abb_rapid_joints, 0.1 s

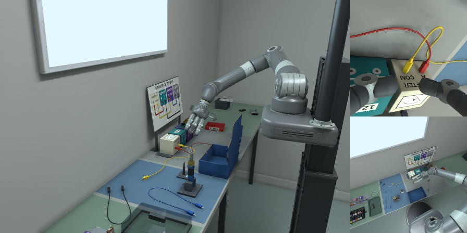R joints 83 73 62 110 -63 41 -114, 554 -168 913, 30 43 -85, -27 90 35, 26, tips 0 -26 158, 30 125 157, 0 23 160, -30 125 157. Torso joints 870. Base. Camera 135 1336 1506, 31 -90 -30, -94 -33 2
MoveAbsJ [83.2,73.4,62.0,110.1,-62.6,41.1,-113.5], vmax, fine, tool0;
g_MoveTo 25.6;
Set_thumb [0.0,-25.8,157.7];
Set_index [30.3,124.7,156.9];
Set_middle [0.0,23.1,160.5];
Set_ring [-30.3,124.8,156.9];
Set_torso [870.1];
Set_base [0.0,0.0,0.0];

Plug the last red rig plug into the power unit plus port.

MoveAbsJ [82.6,67.6,61.0,114.6,-67.5,37.4,-110.7], vmax, fine, tool0;
g_MoveTo 25.5;
Set_thumb [0.0,-25.1,157.6];
Set_index [30.3,124.5,156.9];
Set_middle [0.0,23.8,160.0];
Set_ring [-30.3,124.3,157.6];
Set_base [0.1,0.0,0.0];
